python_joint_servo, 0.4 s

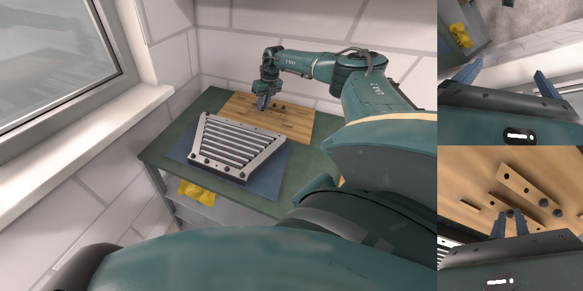R joints 87 61 -100 50 -83 79 4, 502 -568 44, 0 0 -100, -27 -96 0, 20. L joints 134 48 -108 105 122 -98 55, 398 213 312, 0 0 -100, 0 100 0, 110. Torso joints 395. Base. Head -35 47. Camera 94 -46 473, 56 -39 -73, -57 -82 0
right.servo_j([1.517, 1.064, -1.754, 0.877, -1.442, 1.378, 0.073])
right.gripper.move(0.020)
left.servo_j([2.336, 0.835, -1.886, 1.839, 2.122, -1.702, 0.960])
left.gripper.move(0.110)
torso.move(0.395)
base.move(0.000, 0.000, 0.000)
head.move(-0.612, 0.820)

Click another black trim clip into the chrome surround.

right.servo_j([1.516, 1.064, -1.754, 0.876, -1.442, 1.378, 0.073])
right.gripper.move(0.000)
